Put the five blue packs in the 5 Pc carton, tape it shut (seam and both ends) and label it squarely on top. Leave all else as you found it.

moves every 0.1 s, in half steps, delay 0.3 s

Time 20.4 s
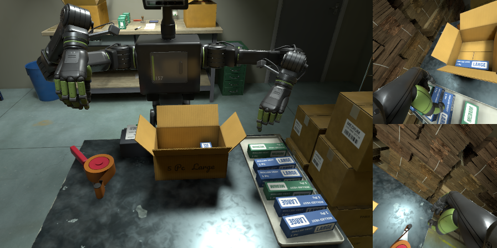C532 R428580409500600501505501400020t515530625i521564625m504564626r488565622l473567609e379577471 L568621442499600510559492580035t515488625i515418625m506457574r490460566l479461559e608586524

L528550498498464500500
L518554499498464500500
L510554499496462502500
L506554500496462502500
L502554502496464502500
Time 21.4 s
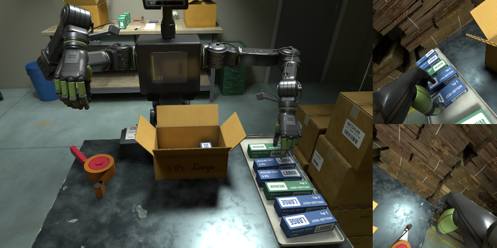C532 R428580409500600501505501400020t515530625i521564625m504564626r488565622l473567609e379577471 L582648440491600501496499600035t515488625i515418625m506457574r490460566l479461559e611590536

L498500502500498500500
hold
hold
L500514500
L502532500
L500540500500498498500
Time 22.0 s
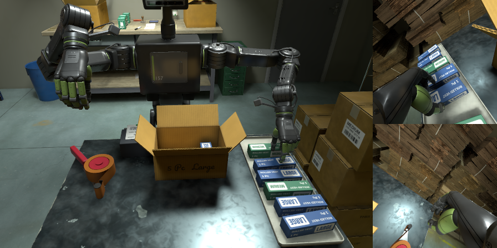C532 R428580409500600501505501400020t515530625i521564625m504564626r488565622l473567609e379577471 L581652440491600499487500599035t515488625i515418625m506457574r490460566l479461559e610591536

L498540500
L498530500
L500516502
L500506502
Li501499500
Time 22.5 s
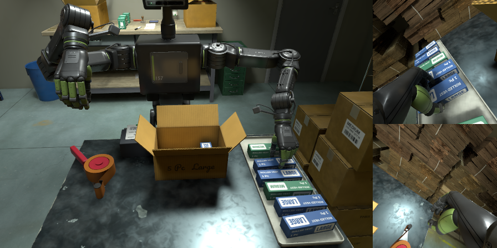C532 R428580409500600501505501400020t515530625i521564625m504564626r488565622l473567609e379577471 L582660439492600499486500599035t515488625i515419625m506457574r490460566l479461559e610592534

hold
L498498500
Li500498500
hold
hold
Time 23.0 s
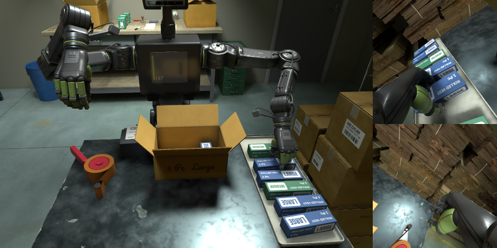C532 R428580409500600501505501400020t515530625i521564625m504564626r488565622l473567609e379577471 L582663439492600499486500599035t515488625i515419625m506457574r490460566l479461559e610593533

L496494500
hold
hold
L498498502
hold
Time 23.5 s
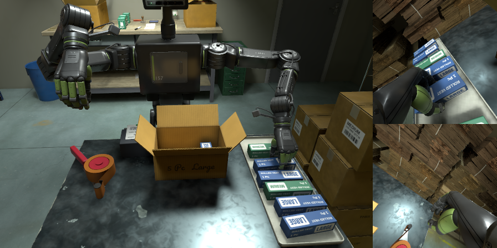C532 R428580409500600501505501400020t515530625i521564625m504564626r488565622l473567609e379577471 L582662439492600499486500599036t515488625i515418625m506457574r490460566l479461559e610593533

L498500502
L498502502
Lt500495500i500505500
hold
Li500505500
Lt500496500i500505500
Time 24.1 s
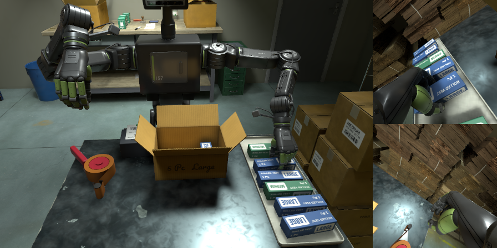C532 R428580409500600501505501400020t515530625i521564625m504564626r488565622l473567609e379577471 L581663439492600499486500599036t515488625i515418625m506457574r490460566l479461559e610593533

Lt500496500i500505500
Lt500496500i500505500
Lt500498499i500503499
Lt501493499i501507499m500500498r500500497l500500498
L498490502m500500497
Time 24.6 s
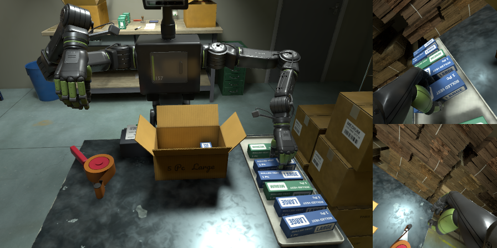C532 R428580409500600501505501400020t515530625i521564625m504564626r488565622l473567609e379577471 L581663439492600499486500599027t515483625i515425626m506457574r490460566l479461559e610593533

L498476502t501492499i501507499m500500497r500500497l501500497
L498454502500502500500t500492499i500507499m500500497r500500497
L498432502500506500500m500500497r500500497l501499498
L498418502500514500500m500500497r500500497l500500498
L496412502500522500500
L496412502500530500500m500500497r500499497l500500498
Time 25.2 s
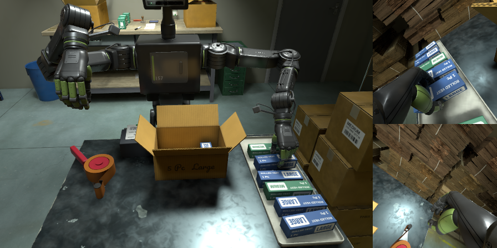C532 R428580409500600501505501400020t515530625i521564625m504564626r488565622l473567609e379577471 L582657439492600499487500599026t515482624i515426625m506457570r490460562l479461556e610592534

L496416502500536500500
L492422502500538500500
L486426503500538500500m500499498r500499499l500499499
Re502500500 L480432503500538500500e497486480
L472436506500538500500
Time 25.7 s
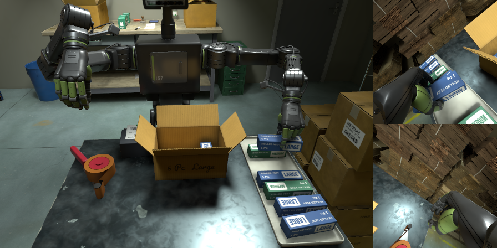C532 R428580409500600501505501400020t515530625i521564625m504564626r488565622l473567609e379577471 L581634439492600501513500599026t515482624i515426625m506456566r490459558l479460553e611589536

L464442506500538500500
L452452507500538500500
L438462510500536500500
L426470510500536500500
L420476511500538500500
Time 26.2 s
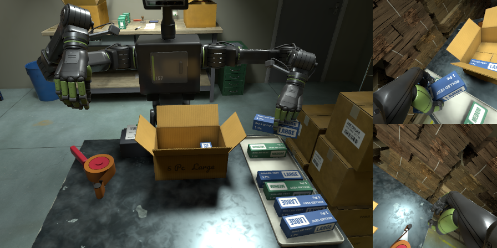C532 R428580409500600501505501400020t515530625i521564625m504564626r488565622l473567609e379577471 L574618440492600504547500588026t515482624i515426625m506455564r490459558l478459553e610587531

L418480511500538500500
L419484513500538500500
L421488513500538500500
L420494511500536500500e481490453
L418498511500536502500
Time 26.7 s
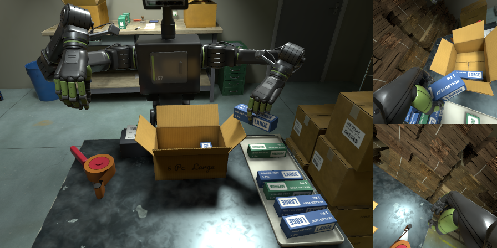C532 R428580409500600501505501400020t515530625i521564625m504564626r488565622l473567609e379577471 L554611442495600507575500567026t515482624i515426625m506455564r490459558l478459553e607585520

L415502513500536502500
L409508513500534500500
L403512512500530500500
L397516514500530500500e456498434
L399518514500528502500e454498439
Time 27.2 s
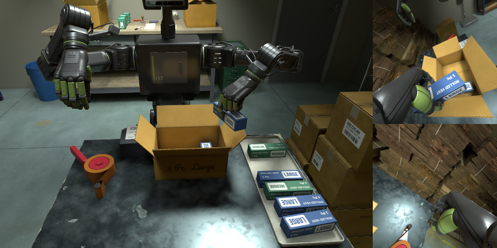C532 R427580409500600501505501400020t515530625i521564625m504564626r488565622l473567609e379577471 L532611445497600509593500537026t515482624i515426625m506455564r490459558l478459553e602583507

L407516513498526502500
L425514512500520500500
L448508509500514500500
L472504506500508502500
L490500505
